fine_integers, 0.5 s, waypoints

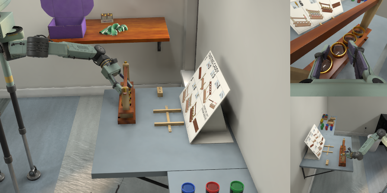R 817 -182 98, 59 -61 -53, -73 -69 0, 53. Base. Camera 906 -1774 942, 1 87 -49, 100 -2 -2
81724,-18225,9778,22555,-9727,12565,5350,0,0,0

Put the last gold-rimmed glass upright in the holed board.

74759,-16568,13778,22493,-9702,12653,9849,33,23,2
